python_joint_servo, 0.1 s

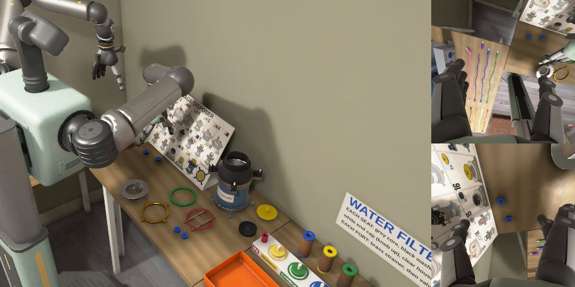R joints 103 2 -116 82 -65 17 5, 539 24 142, -1 1 -100, -97 25 1, 124, tips 0 -72 145, 23 98 133, 0 70 147, -23 103 129. L joints 140 40 -126 114 -75 33 -114, 477 238 348, 0 0 -100, 0 -100 0, 126, tips 0 76 145, 23 -74 147, 0 -74 147, -23 -74 147. Torso joints 775. Base. Camera -437 -1033 1201, 64 48 -60, 64 -76 7
right.servo_j([1.795, 0.033, -2.032, 1.431, -1.140, 0.292, 0.091])
right.gripper.move(0.124)
right.move_thumb(0.000, -0.072, 0.145)
right.move_index(0.023, 0.098, 0.133)
right.move_middle(0.000, 0.070, 0.147)
right.move_ring(-0.023, 0.103, 0.129)
left.servo_j([2.446, 0.706, -2.203, 1.996, -1.302, 0.574, -1.982])
left.gripper.move(0.126)
left.move_thumb(0.000, 0.076, 0.145)
left.move_index(0.023, -0.074, 0.147)
left.move_middle(0.000, -0.074, 0.147)
left.move_ring(-0.023, -0.074, 0.147)
torso.move(0.775)
base.move(0.000, 0.000, 0.000)

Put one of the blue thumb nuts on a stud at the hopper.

right.servo_j([1.719, -0.098, -2.049, 1.283, -1.120, 0.282, 0.092])
right.move_index(0.023, 0.104, 0.128)
right.move_ring(-0.023, 0.102, 0.129)
